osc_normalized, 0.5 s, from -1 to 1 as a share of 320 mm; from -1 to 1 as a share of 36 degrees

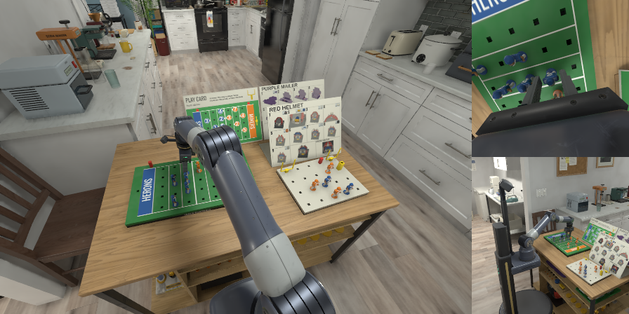R 681 207 76, 0 17 -99, 100 -1 0, 39. Base. Head -14 44. Camera 22 134 726, 70 -18 -69, -25 -97 0

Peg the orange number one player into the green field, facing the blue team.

[-0.084, -0.199, 0.123, -0.001, -0.003, 0.013, 0.38, 0.000, 0.000, 0.000, 0.000, 0.000]
